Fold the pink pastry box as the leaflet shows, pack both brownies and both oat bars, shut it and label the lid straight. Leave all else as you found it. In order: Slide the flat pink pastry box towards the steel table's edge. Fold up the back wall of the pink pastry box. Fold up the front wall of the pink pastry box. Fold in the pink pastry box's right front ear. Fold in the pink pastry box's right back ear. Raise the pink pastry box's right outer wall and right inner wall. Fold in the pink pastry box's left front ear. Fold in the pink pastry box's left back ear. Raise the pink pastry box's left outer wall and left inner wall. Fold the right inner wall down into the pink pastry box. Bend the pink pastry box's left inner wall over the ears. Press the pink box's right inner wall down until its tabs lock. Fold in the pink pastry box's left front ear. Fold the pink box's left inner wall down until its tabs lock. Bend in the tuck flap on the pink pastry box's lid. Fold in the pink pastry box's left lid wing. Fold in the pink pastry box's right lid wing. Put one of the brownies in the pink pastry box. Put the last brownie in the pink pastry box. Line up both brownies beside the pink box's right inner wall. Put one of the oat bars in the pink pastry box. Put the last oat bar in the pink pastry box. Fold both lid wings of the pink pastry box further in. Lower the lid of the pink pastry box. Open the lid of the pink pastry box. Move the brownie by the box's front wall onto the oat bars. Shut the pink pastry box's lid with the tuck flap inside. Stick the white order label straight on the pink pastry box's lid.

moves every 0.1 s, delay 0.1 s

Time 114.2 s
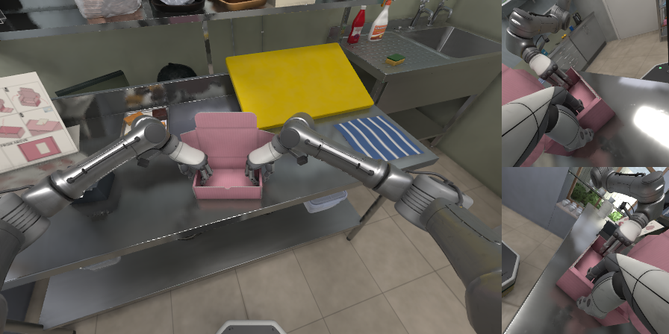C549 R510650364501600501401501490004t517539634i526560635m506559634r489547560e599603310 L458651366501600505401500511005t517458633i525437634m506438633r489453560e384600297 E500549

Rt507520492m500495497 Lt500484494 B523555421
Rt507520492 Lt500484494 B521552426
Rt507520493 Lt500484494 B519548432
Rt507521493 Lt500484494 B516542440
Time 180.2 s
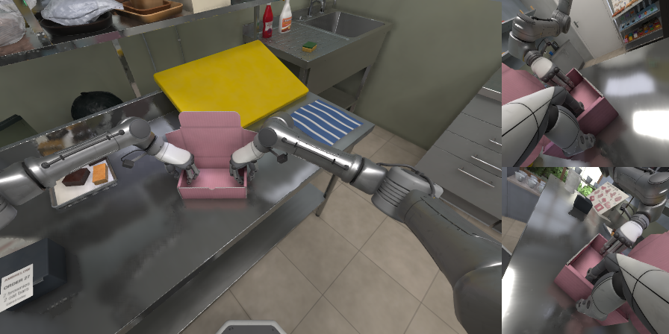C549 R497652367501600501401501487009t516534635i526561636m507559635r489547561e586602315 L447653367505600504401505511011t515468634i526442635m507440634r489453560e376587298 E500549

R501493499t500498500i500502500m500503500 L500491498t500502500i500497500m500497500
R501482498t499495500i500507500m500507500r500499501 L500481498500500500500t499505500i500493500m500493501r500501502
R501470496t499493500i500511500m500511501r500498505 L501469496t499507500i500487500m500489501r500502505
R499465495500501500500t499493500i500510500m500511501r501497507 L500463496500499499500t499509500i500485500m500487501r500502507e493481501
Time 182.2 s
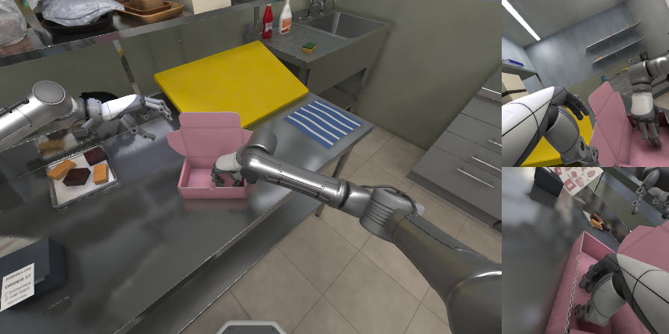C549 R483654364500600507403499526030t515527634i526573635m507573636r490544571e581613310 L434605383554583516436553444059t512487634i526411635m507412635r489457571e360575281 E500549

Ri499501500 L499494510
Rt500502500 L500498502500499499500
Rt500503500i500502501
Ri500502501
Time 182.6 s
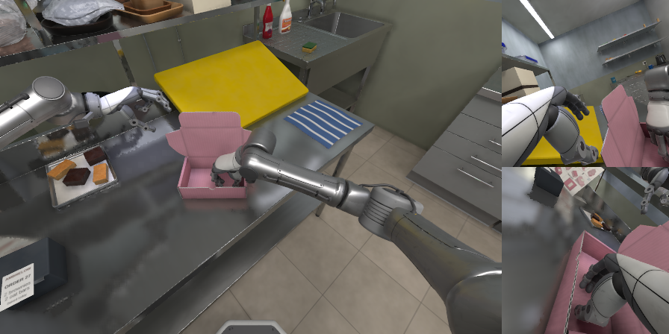C549 R483654364501600506403500525030t515526634i525572635m507573636r490544571e580612311 L433602388558580518443555438059t512487634i526411635m507412635r489457571e360575283 E500549

Ri500503501
Rt501504500
L501500501
Ri500504501 L501501501
Rt501504500
Rt501505500
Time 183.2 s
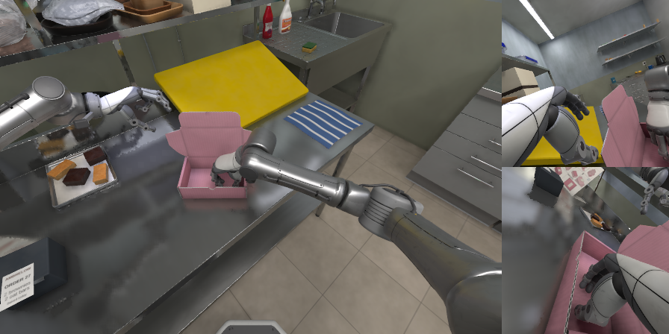C549 R482654364501600506403500525030t515526634i525573635m507573636r490544571e580612311 L433603388558580518443555438059t512487634i526411635m507412635r489457571e360575283 E500549

hold
Ri501504502
L506500501
Rt501505500 L523501501e504496509
R503514499i501505501 L540501500500501500500e507495515
Ri501506501 L548502499500502500500e509495518
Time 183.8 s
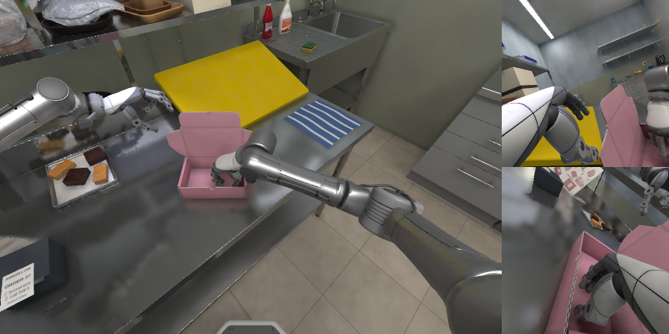C549 R483654364501600506403499526030t515526635i525572636m507573636r490544571e581612311 L437603388558580518443555438059t512487634i526411635m507412635r489457571e361575284 E500549

Rt501506500 L545502499500502499500
L536502500500503499500
Rt501505499 L525502501501506498500
L513502502503513496500
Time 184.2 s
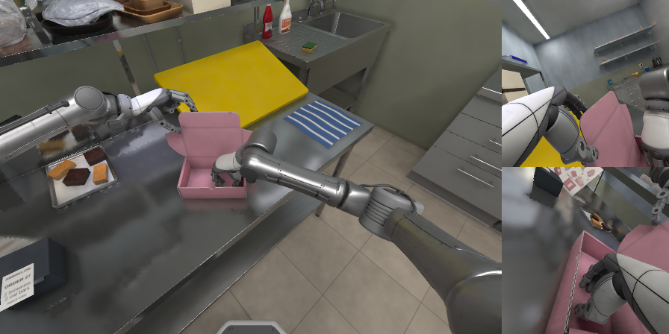C549 R483654364501600506403499526029t515528635i526574636m507573636r490544571e580612311 L455604387559579515441555441059t512487634i526411635m507412635r489457571e366576293 E500549

Rt501504499 L504503502505519495500
Ri500505501 L500502499507519495500
L499501497509515496500
L499501495512511498500
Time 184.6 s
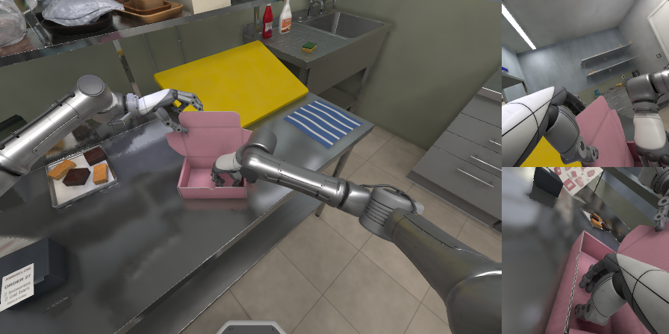C549 R483654364501600506403499526030t515527634i526573635m507573636r490544571e581612310 L458605387566575507434562458059t512487634i526411635m507412635r489457571e373586296 E500549

L499502494515509499500
L500502493518509500500e506513498
L500504492519509500500t500500499i501502500e505512497
L501505493519509500500
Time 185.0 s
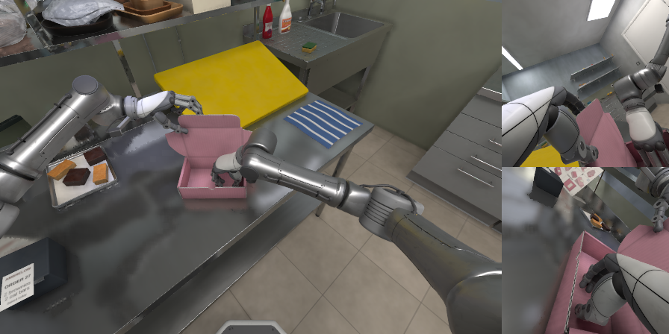C549 R483654364501600506403499526030t515528634i526574635m507573636r490544571e580612310 L457605385568572513430569480059t512486634i524410635m507412635r489457571e376592296 E500549

L501507493518508501500
L501509492518509501500i502503500
L501512491518509502500t500503501i503504500
L501516492517508502500i503505500
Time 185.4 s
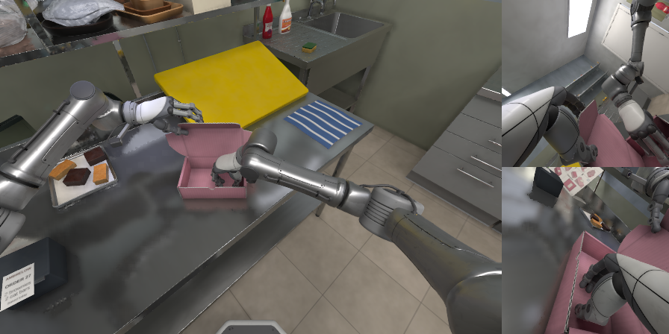C549 R483654364501600506403499525030t515528634i525574635m507573636r490544571e580612311 L458607381570568524429570509058t513484633i524409635m507412635r489457571e378599293 E500549

L501520493515506503500t499505501
L500522495512504503500t499506501i502506500
L499521496508499504500t499506500i501507500
L497518495504492505500t499506500e488503481
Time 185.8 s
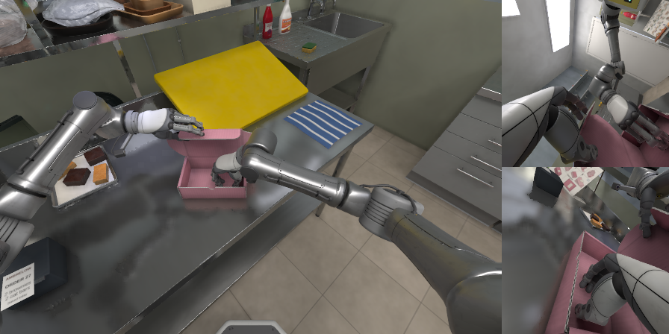C549 R483654364500600506403499525029t515528634i525574635m507573636r490544571e580612311 L458614379569564532428564526058t513485634i526409635m507412635r489457571e379604290 E500549

L495516492500486506500i500507500
L494514490497482505500t500502500i500507500
L495514490496480503500t500498500
L496515493496480502500t501497500i499506499m500508499
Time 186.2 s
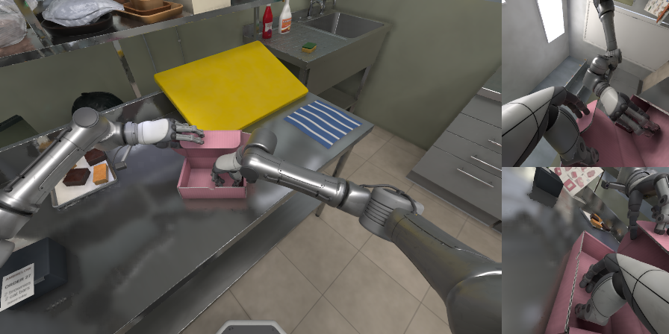C549 R483654364500600506403499525029t515528634i526574635m507573636r490544571e580612311 L456618376559568543421560514066t512490634i527411636m507404636r489457571e372603282 E500549

L496514496496480501500i499503499m500510499
L496514498496480500500i499500500m500511499
L498510497497483498500i499495501m500511500e483478490
L500505497498490498500e490485496
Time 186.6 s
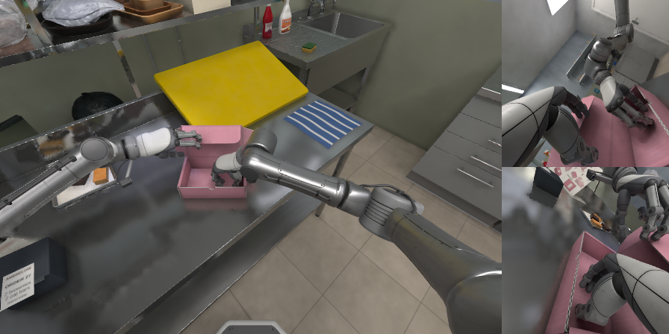C549 R483654364500600506403499525029t515528634i526574635m507573636r490544571e580612311 L453624374543572555421559485058t512487634i526416635m507410635r489457571e363596272 E500549

L499498497497495499500i500497500m500506500e495493497
Ri501504502 L497485493492495499500
L493473489486493497500i500499500m499502499
L487466492484492497500
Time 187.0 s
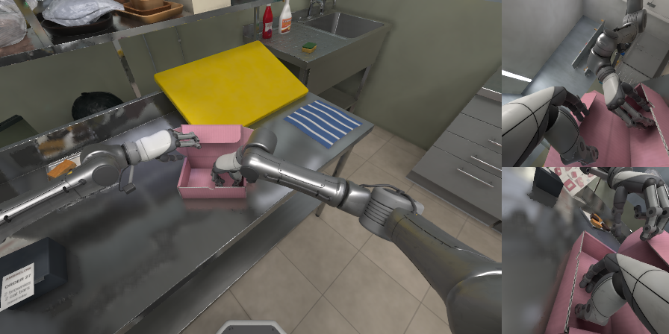C549 R483654364500600506403499525030t515528634i526574635m507573636r490544571e580612311 L453622372540574554423560476057t512487634i526412635m507416635r489457571e361594270 E500549

Ri501505501 L481467499484491497500m499499500
Rt501505500 L475474503485491498500m500498500
L468483503487491498500m500497501
L458491501490491497500m501496501
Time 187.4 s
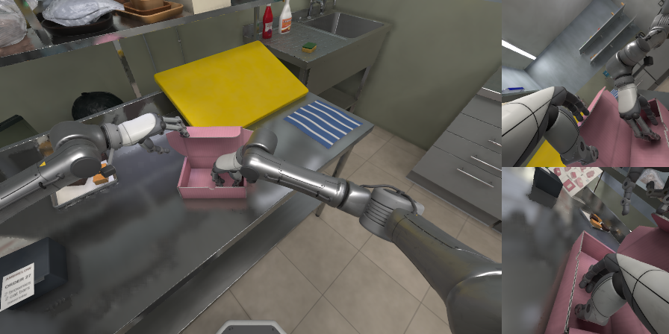C549 R483654364500600506403499526029t515528634i526573636m507573636r490544571e581612311 L444609370537584540431554452058t512487634i526411636m506415635r489457571e357586267 E500549

L452501501492491497500
L456515507496492497500
L466527514499493496500
Ri501505501 L474539522502494496500
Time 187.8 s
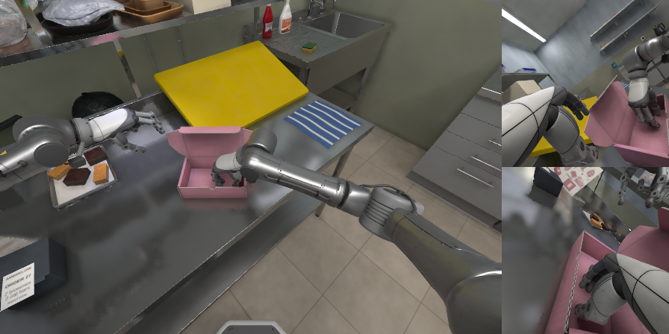C549 R483654364501600506403499526029t515528635i526573636m507573636r490544571e581612311 L427610371536586536439551440060t512487634i525411636m507411636r489457571e353580262 E500549

Rt501504499 L482544527503495497500
L495543529502497498500
L505535526501498499500
L507520516
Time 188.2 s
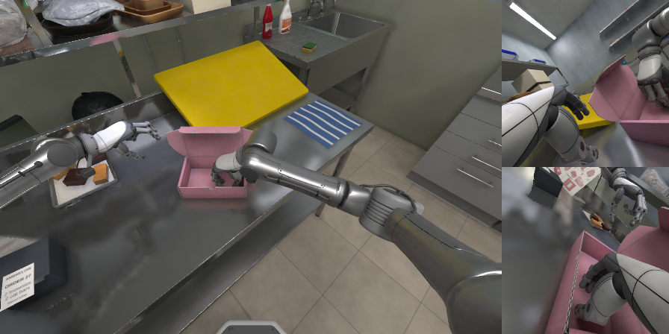C549 R483654364501600506403499526030t515527634i526573635m507573636r490544571e581612311 L420626381539583541446556438060t512487634i525411636m507411636r489457571e358591264 E500549

hold
hold
Ri500506501
hold
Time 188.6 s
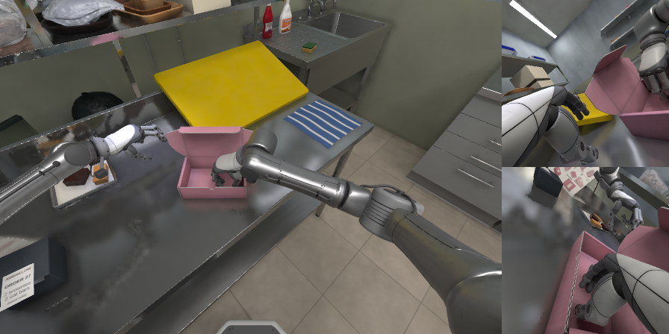C549 R483654364500600506403499526030t515527634i526573635m507573636r490544571e581613310 L421631385539582542447557437060t512487634i525411636m507411636r489457571e361595267 E500549

L503500501
L510500503
L516500501
L514500492
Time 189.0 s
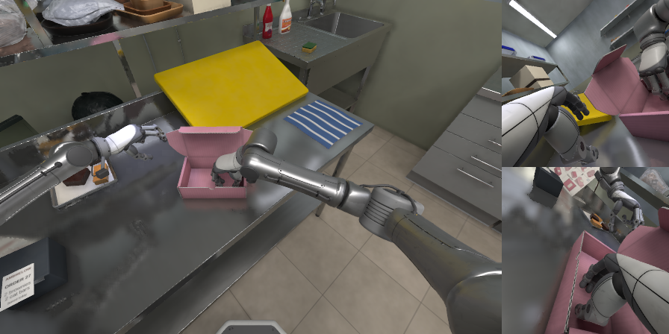C549 R483654364501600506403499526030t515528634i526574635m507573636r490544571e581612311 L423631386538582541446557437060t512487634i525411636m507411636r489457571e361595268 E500549

L510501481500499500500
L507501476499497501500
L511500475498494502500
Rt501505500 L518499476496489503500
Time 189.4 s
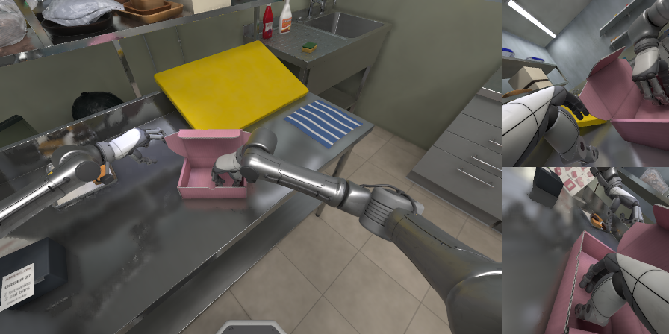C549 R483654364501600506403499525030t515527634i525574635m507573636r490544571e581612311 L427631379537583542447556436059t512487634i525412636m507411636r489457571e361597263 E500549

L523497478495485503500
Ri501506502 L525496483495482504500i502498500
L526496488495482504500
L527497491494483504500
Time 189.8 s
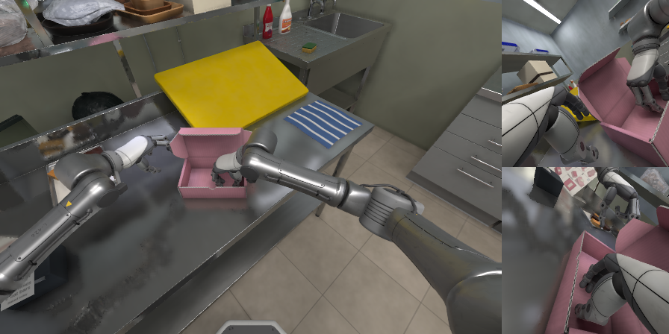C549 R483654364501600506403499525029t515528634i525574635m507573636r490544571e581612311 L434630371526587542459550424059t512487634i525412636m507411636r489457571e374619254 E500549

L522498495495487503500i502498499
L505500500499498501500
L487501505503507499500
L475502506503510499500i500498500
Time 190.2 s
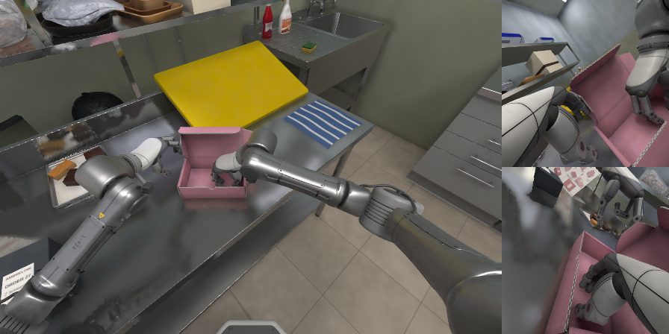C549 R482654364500600506403499526029t515528634i526574636m507573636r490544571e580612311 L440629368516590541470544415059t512487634i526412635m507411636r489457571e386630255 E500549

R500510499 L474501505502507499500
R501500499t501504500i501505501 L474500504501504499500
R502488498 L478499501500504500500
R501475497t500500499 L489497492498509502500i499501501
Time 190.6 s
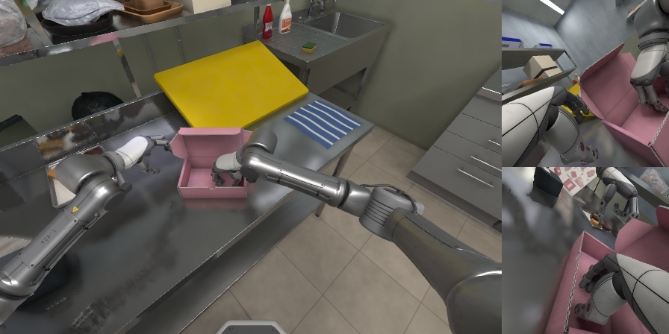C549 R483654364501600505403499526027t515530634i526574636m507573636r490544571e581612310 L431630370522588542463548420060t512487634i526410635m507411636r489457571e375620252 E500549

R502465494t499497500i500498499 L501494483497515504500
R507460488501500501500t499496500i499496499 L507492479496519504500i499501500
R516460486501502504500i499496499 L508493480495520504500
R531468490501506508500 L511494482494521505500e476445519
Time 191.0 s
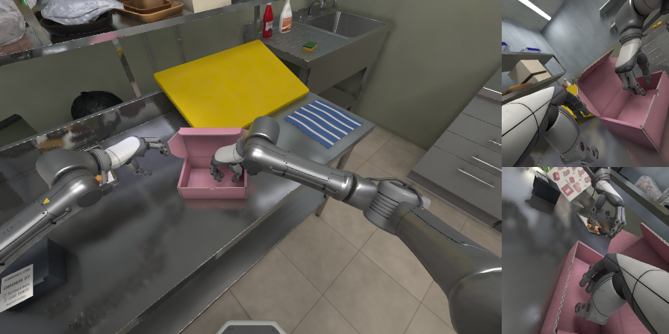C549 R485640360500600507403498526029t515529634i526575636m507573636r490544571e587608311 L430628363526591533444542429059t512487634i525411636m507411636r489457571e359597253 E500549

R545478497501510512500 L514496483494521506500
R554485500501511515500 L519497486495520506500
R555488502502512515500 L524500491495517507500
R552490505502512515500 L530503496496515509500
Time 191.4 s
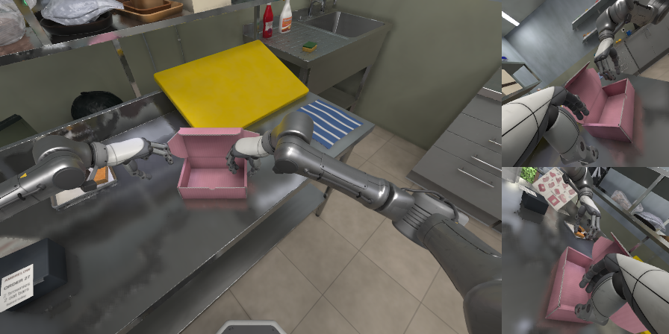C549 R499631359486599509408483536030t515528634i526574635m507573636r490544571e601611302 L434627357526594521425533443060t512487634i525411635m507411636r489457571e355585259 E500549

R544493511503513514500 L536506501497515510500
R533498522505514513500 L542508503497515511500
R522502532506516512500 L545509505497515512500
R513504539507516511500 L544511505497514512500
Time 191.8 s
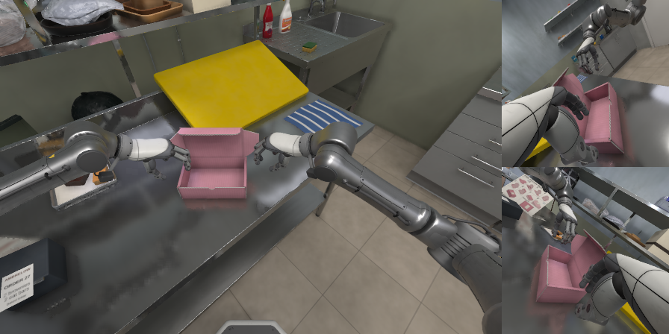C549 R515628364469593518422464551030t515528634i526574635m507573636r490544571e613616287 L447630357516598512411519459060t512487634i525411635m507411636r489457571e361587275 E500549

R508505541508516510500 L539514505498513510500
R506505541508517509500 L528521505499509507500
R505505536507515508500 L518528506500506505500
R503502521505509505500 L508535507
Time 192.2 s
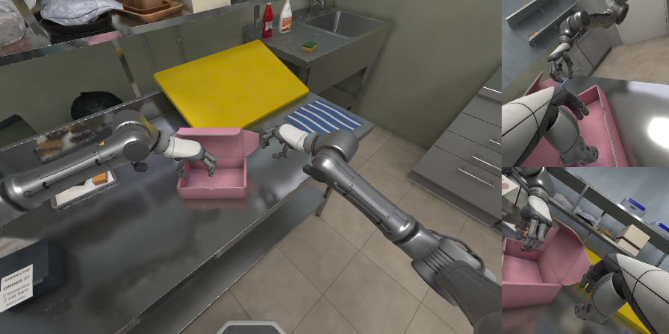C549 R519629381462586534441449562030t515528634i526574635m507573636r490544571e604625282 L462636359503600506403505475060t512487634i525411635m507411636r489457571e372591291 E500549

R501501507 L502537507
L500535505500499501500
R500500499501501500500 L501528503
L501521502500500502500
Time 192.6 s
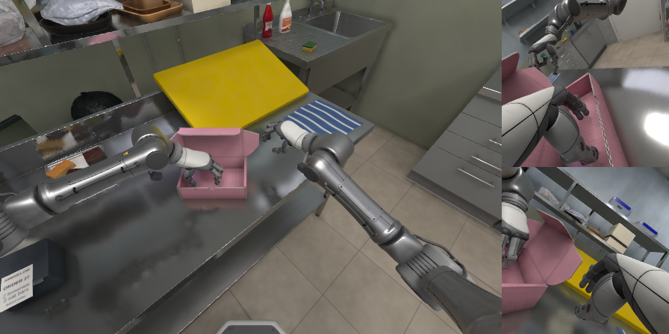C549 R520630387461583541448444564030t515528634i525574635m507573636r490544571e599629281 L464651362501600506403502478060t512487634i525411635m507411636r489457571e378598293 E500549

L501514500500500503500
hold
Lt500498500
Lt500497500
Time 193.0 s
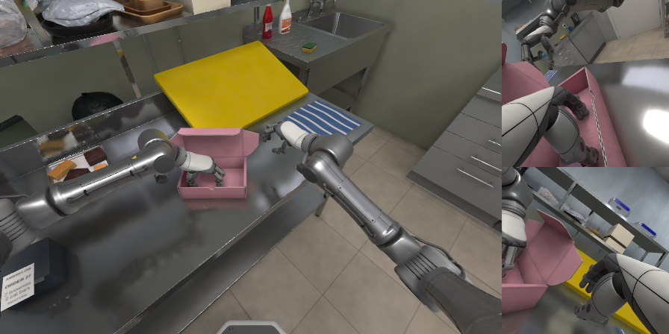C549 R520630388461582542448443564030t515528634i525574635m507573636r490544571e598629282 L464655364499600506403501478060t512489634i525412635m507412635r489457571e380600295 E500549

L498512499m499499500
Lt501496500i501498502
Lm499498500
R501499501 Lm500499500
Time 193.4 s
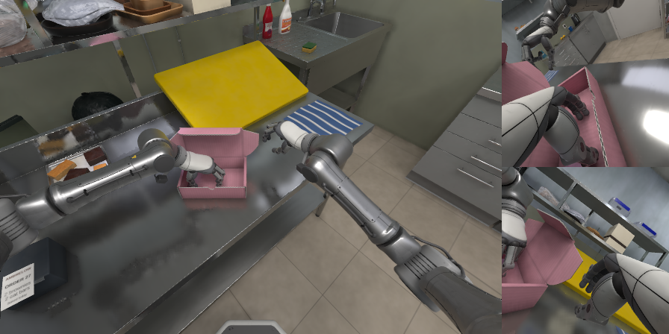C549 R520630388461582542448443564030t515528634i525574635m507573636r490544571e598629282 L465655364500600506403501478060t512488634i526413635m506411635r489457571e380600295 E500549

Lt501496500i500497501
R501499501
Li500496501
hold
Lt501496500
R494500497
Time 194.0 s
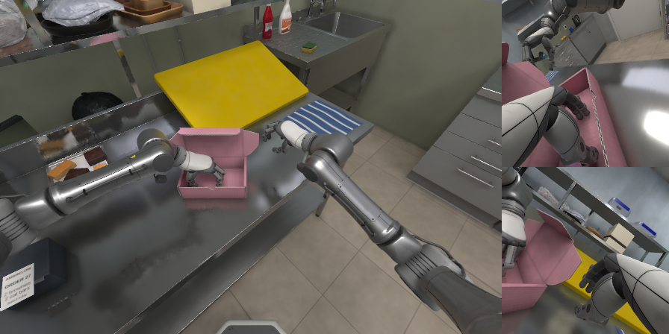C549 R520630388461582542448443564030t515528634i526574635m507573636r490544571e599629282 L464655364500600506403502478060t512488634i526413636m506411635r489457571e380600295 E500549

R487500493 Li499495500
R485500487500501500500
R490501481 Lt501495500
R493502477500503500500
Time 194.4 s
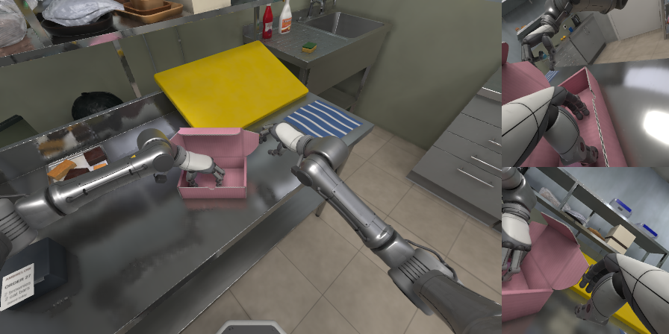C549 R516630383462582542449443565029t515528634i525573635m507573636r490544571e595633279 L464655364500600506402501478059t512487634i526412635m506411635r489457571e380600295 E500549

R493502476500506500500
R488501477499511500500 Lt501496501i499495501
R482500479499516500500i501501500
R477499482500519499500e445521475
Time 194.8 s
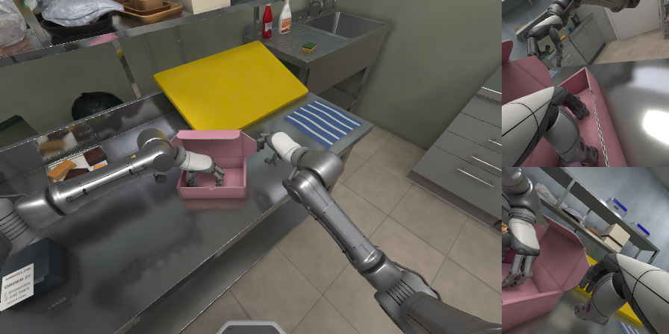C549 R512630374468582547459443572029t515528634i525572635m507573636r490544571e580642268 L464655364499600506402501478060t512487634i525413635m506411635r489457571e380600295 E500549

R474499485500520499500e452513483 Lt501495500i500494501
R473499489500520499500i501502501e455507490 Li500494501
R473500493500519499500e456503494 L499513499
R486500497500509499500e487499504
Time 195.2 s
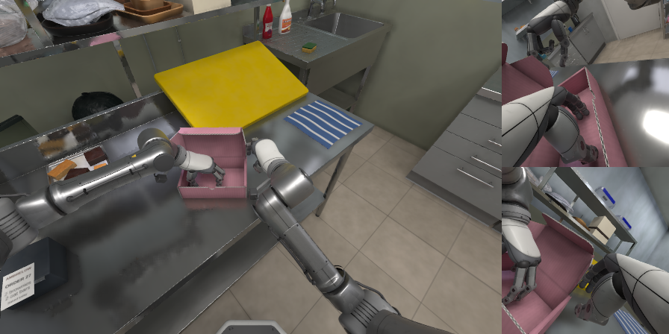C549 R504629370480582553478443579029t515528634i526573636m507573636r490544571e567646263 L464654364499600506402501478059t512486634i526412635m506411635r489457571e380600295 E500549

R505500502500496500500e532493517
R521501506500489500500i501501500e555490520
R527501507500489500500e551489514 Lt500498499
R527500505500493500500i500501499e539491506 L500504499t500498499i499495500
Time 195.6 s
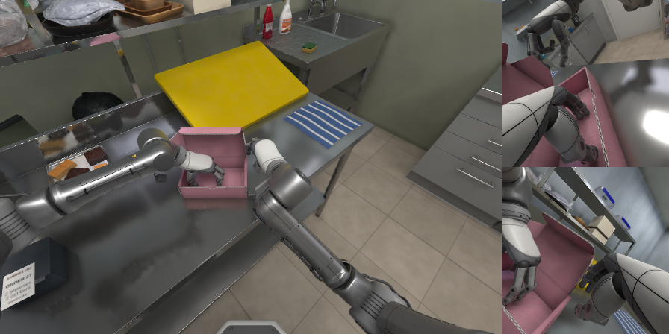C549 R506630371479582553475443578030t515528634i526574636m507573636r490544571e573644267 L464654364500600506402501478059t513486634i526412636m506411635r489457571e380599295 E500549

R526499503 L498492498499499502500
R522497497497496498500i499499500 L499473496499496498500t500501500
R518492489494491496500 L499454492499492493500t500503501i500501500
R514489482493488494500 L493450487499490490500i501504500
